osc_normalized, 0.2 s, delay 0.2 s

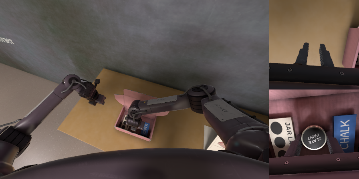R 360 -30 23, 16 -7 -98, -39 -92 0, 53. L 495 200 141, 19 -8 -98, -39 -92 0, 24. Base. Camera 128 -3 803, 57 -4 -82, -7 -100 0

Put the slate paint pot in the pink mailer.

[-0.002, -0.001, -0.003, -0.004, 0.003, 0.000, -0.23, 0.000, 0.000, 0.000, 0.000, 0.000, 0.000, 0.56, 0.000, 0.000, 0.000]
